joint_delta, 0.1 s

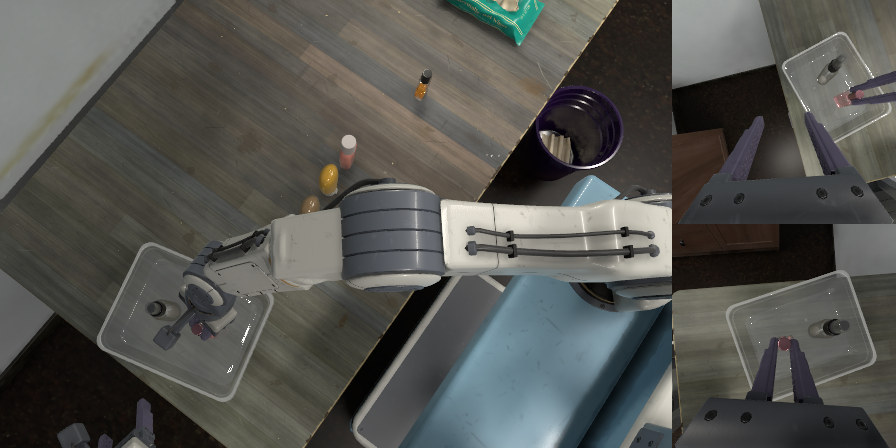R joints -38 62 82 39 23 104, 695 219 840, 7 37 -92, 98 -18 0, 16. L joints 36 37 121 79 18 59, 681 381 920, 42 -8 -90, -18 -98 0, 60. Torso joints 758. Camera 511 107 1804, 11 -16 -98, -81 -59 0

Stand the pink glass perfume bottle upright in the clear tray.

R502523489530494469484
